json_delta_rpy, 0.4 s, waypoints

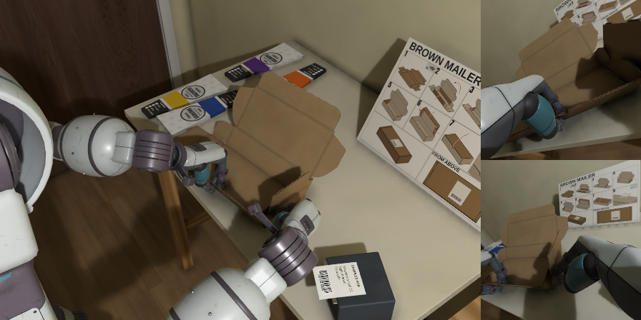R 528 -194 852, 2 71 -70, 100 -3 0, 0, tips 19 52 152, 31 64 154, 6 66 154. L 507 19 822, 14 1 -99, -97 -18 -14, 0, tips 16 -43 151, 29 -60 153, 5 -64 153. Base. Camera 26 -799 1762, 42 61 -67, 79 -61 -7

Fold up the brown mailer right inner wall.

{"right": {"position": {"x": 3.9, "y": 27.4, "z": 11.1}, "rotation": {"roll": -0.3, "pitch": -0.1, "yaw": 0.1}, "thumb": {"thumb_x": 1.4, "thumb_y": 1.6, "thumb_z": -0.5}, "index": {"index_x": -0.7, "index_y": -1.3, "index_z": 0.0}, "middle": {"middle_x": 0.0, "middle_y": -0.1, "middle_z": -0.1}}, "left": {"position": {"x": 0.0, "y": 2.4, "z": -14.0}, "rotation": {"roll": 0.5, "pitch": 0.4, "yaw": -0.1}, "thumb": {"thumb_x": 7.8, "thumb_y": -20.3, "thumb_z": -6.6}, "index": {"index_x": -0.1, "index_y": 13.9, "index_z": -6.5}, "middle": {"middle_x": 1.2, "middle_y": 6.8, "middle_z": -3.4}}, "base": {"forward": -0.1, "left": 0.1, "turn_left": 0.0}}
